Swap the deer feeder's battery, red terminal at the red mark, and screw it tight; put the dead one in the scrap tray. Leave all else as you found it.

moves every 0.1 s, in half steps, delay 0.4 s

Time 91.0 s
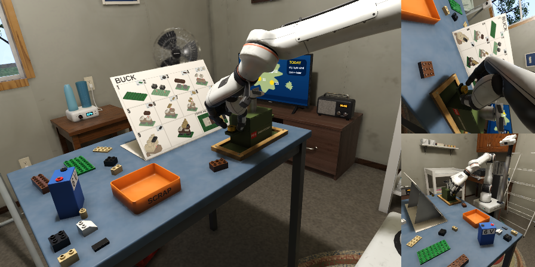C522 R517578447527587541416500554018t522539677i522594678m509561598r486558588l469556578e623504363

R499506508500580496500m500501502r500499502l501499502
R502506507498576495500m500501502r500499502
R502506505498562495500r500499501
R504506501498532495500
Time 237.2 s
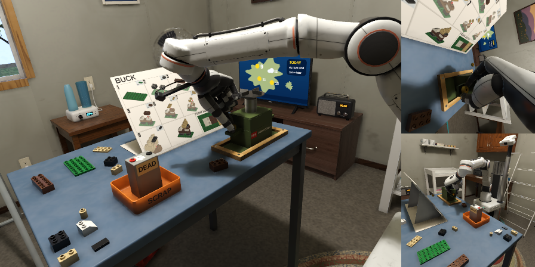C522 R517578448550587493514500599012t521543676i522588679m509564589r486561580l468560572e581521381

R507500488500420504500t500498500m500498510r500498505l501497507
R508500490500418504500t501501500i500502500m500499506r500496506l502495506
R510500491500416504500i500499500m500499510r500497505l502497505
R511498494500430506500m500500508r500498505l501498504
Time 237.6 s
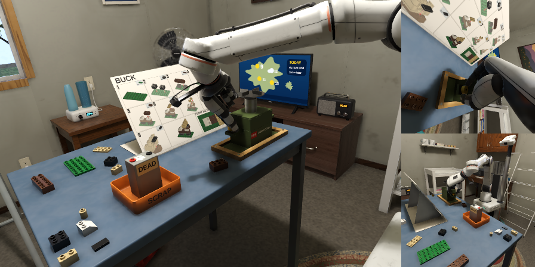C522 R517578448549586515469501595017t521539676i522591678m509564590r486561581l468560573e594512374

R510498495500444506500l501500503
R508500497498452506500r500500503l500500502
R507500498499452504500r500501502l500501502
R509500499499454504500m499500501r500501502
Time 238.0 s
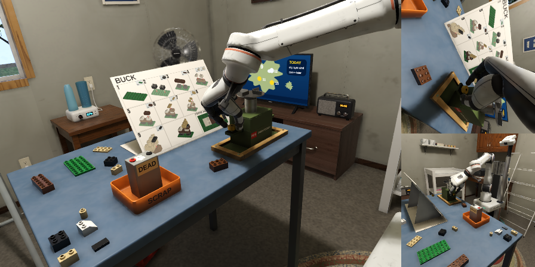C522 R517578447533586540421502561018t521539676i522595678m509561601r486556589l470555581e617505366

R508500501499458502500
R508500501499462502500
R508500501499464502500
R507500503499466502500
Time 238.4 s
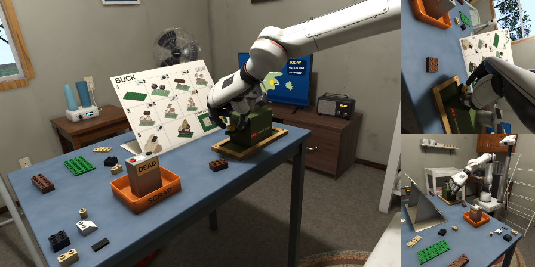C522 R518578446516586548404501529018t521539676i522594678m509562605r486556593l470555584e629504361

R503500503499476502500
hold
hold
R502500501499500502500
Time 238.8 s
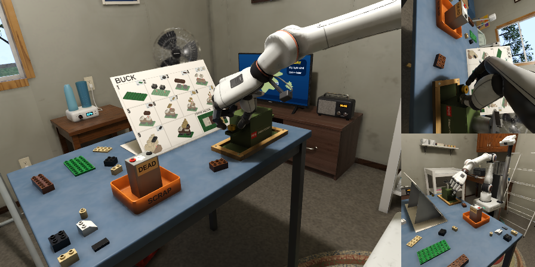C522 R518578446501586551400501501018t521539676i522594678m509562605r486557593l470556585e633504358

hold
hold
hold
hold
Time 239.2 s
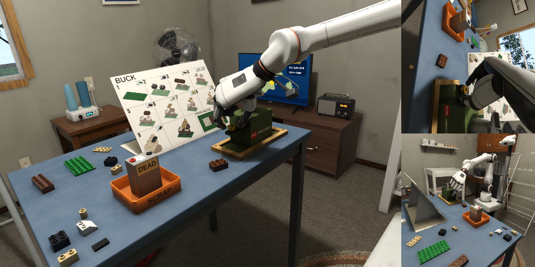C522 R518578447497586550400500493018t521539676i522594678m509562605r486557593l470556585e633504358

Rm499500500
Ri501500500
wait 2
R503502497t500503500i500498500
R504502495500502500500t500504500i500497500
R501502496500504500500t500504500i500497500
R501502498500504500500t500504500i500497500
R500502500500504500500t500504500i500496500
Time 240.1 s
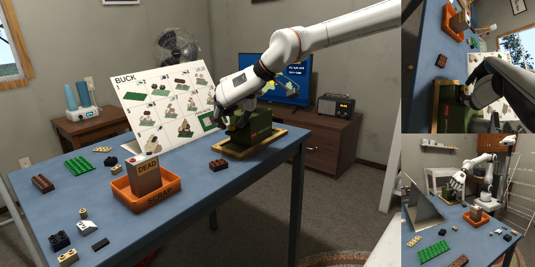C522 R518578447496586550400500493018t521539676i523594678m508562605r486557593l470556585e633504358

R500502500500508500500t500504500i500499500m499500501
R500502500500518500500t500500499
R498504499500528500500t500505498i500494498m500500498r500500499l501500498
R496502500500534500500t501510497i501488496m501499495r500500496l501500496
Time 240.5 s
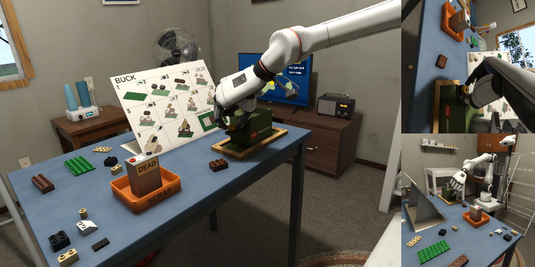C522 R518578446498586550400500496011t522544677i523591678m508561605r486557593l470556585e634504358

R496502500500540500500t501513497i501486496r500500496
R497502501500542500500m501500495r500500496l501501496
R497502501500544500500i500488497m501500495r500500496l501501496
R497502503501544498500t503512497m501500496r500501496
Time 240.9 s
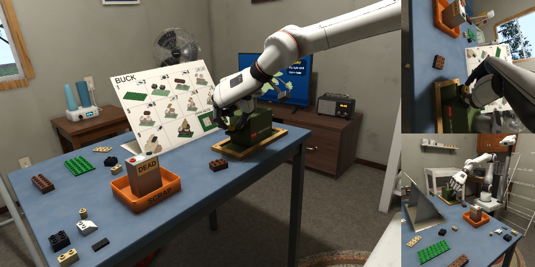C522 R518578446506587549401500512008t521546676i523590678m507561604r486557593l470556584e634504358

R497502503503544499500m500500496r500501496l500501497
R496502505503554499500m500500496r500501496l500501497
R497502507501570498500t501510497i501488497m500500496r500501496l500501497
R496502509501582498500t501512496i501487496m500501496l500501497
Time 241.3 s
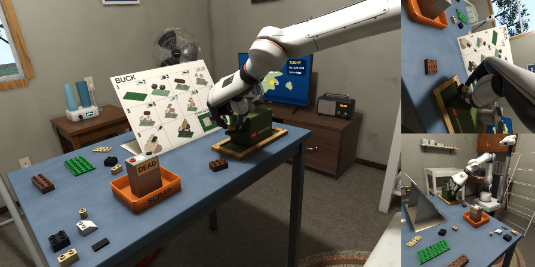C522 R518578446520587544409500542007t520548676i523589678m509561597r486557587l470557578e629504361

R496502511501582498500r499502498
R498502512500580496500i502487496m500502498l500501498
R500502511500580496500m500502498r499502499
R503502510500572496500
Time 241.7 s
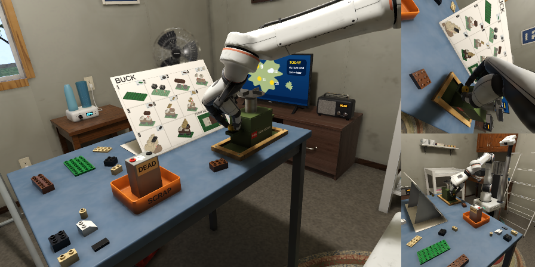C522 R517578446535587534431500573007t521547676i522590678m509561593r486558582l470558575e616505366

R505502508499564497500
R504502506497542497500
R504502501498516495500
Rt500511497i501489497r500501499
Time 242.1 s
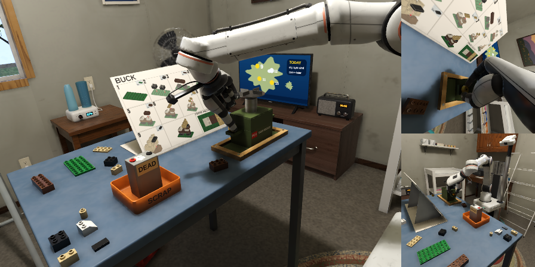C522 R517578447548587504492499600008t521547676i522589677m509564589r486560580l469559572e593513375

Rt500509498i501491498
R504502500500500500500t500510497i501490497
hold
hold
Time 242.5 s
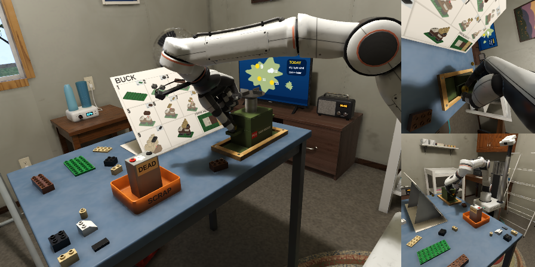C522 R517578447549587491518500598008t521547676i522589677m509564589r486560580l469559572e581521381

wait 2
R504502500500496500500t500505499i501495499
R505502498500490500500t500499500i500501500
R506500496500472500500
R505502493500454500500t500498500i500501500
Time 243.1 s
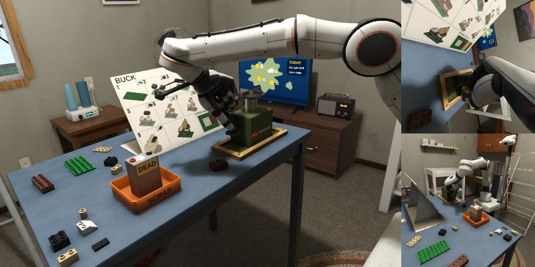C522 R517578447549587491519500598008t521547676i522589677m509564589r486561579l469559572e580521381

R504500491500438500500i500501500
R504502489499428502500r501500500l499500500
R506502490500422504500
R507502488500418504500
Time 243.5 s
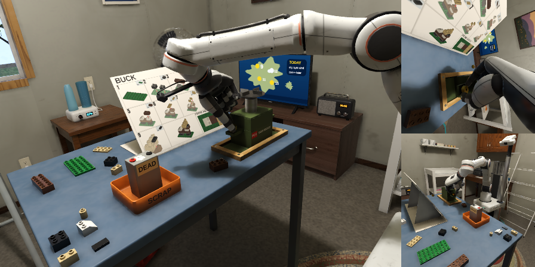C522 R517578447550586498505500600012t522545676i522591678m509564589r486561579l469559572e583519379

R509500488500414504500i500499500
R511500489500418506500r499500500l501500500
R509500493500432506500i500499500
R508500495498446506500
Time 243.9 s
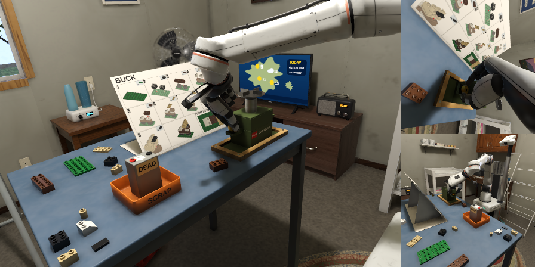C522 R517578447548586520461501592013t522544676i522592678m509564589r487561579l468559572e601509371

R508502497499452504500
R508502497499454504500
R508502497499454504500
R507500498499458504500
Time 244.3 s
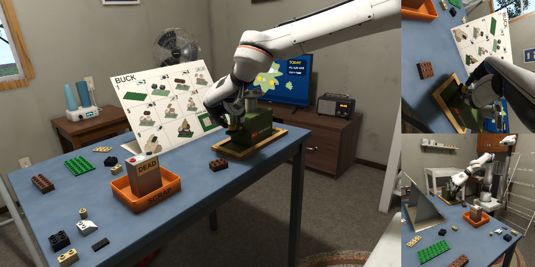C522 R518578446527586543414501552013t522544676i522591678m509564589r486561579l468559572e623504364

R506500500499462504500m500500501r500500501l501500501
R506502502499464502500t500498500m500499503r500499502l501499502
R506500502499466502500
R504500501499478502500
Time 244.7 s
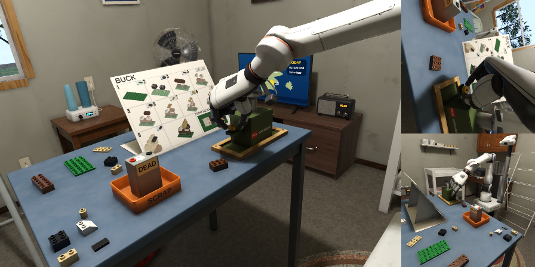C522 R518578446513586549403501524013t521544676i522591678m509564589r486561579l468559572e632504360

Rm500500502r500500501l501500501
Rt500499500i500501500m500500503r500499503l501498503
hold
Rt500501500i499499500m499499513r500498511l501498510
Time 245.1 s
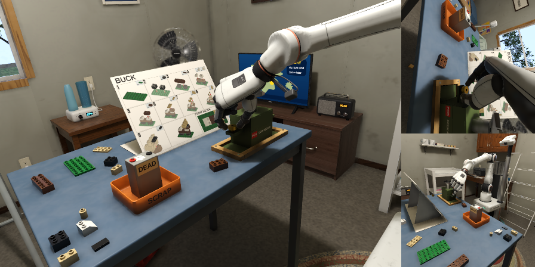C522 R519578446498586551400501495014t521542676i522591678m509563591r486560581l469558574e634504358

Rt500503500i499497500
R500502500499502502500
Rt500499500i500496500
R500502500500504500500i500496500
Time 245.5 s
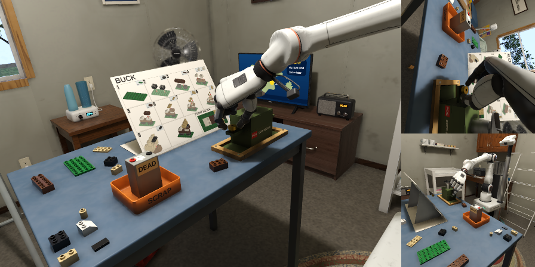C522 R518578446497586550400500493015t521541676i522592678m509562595r486559585l469556577e634504358

R500502500500504500500t500499500i500499500
R502502501500506500500t501505499i501496498m500500499r500500499l500500499
R500502500500518500500t501511498i501491497m500500496r500500496l500500496
R498502499500528500500t502515497i502486496m500499495l501500496
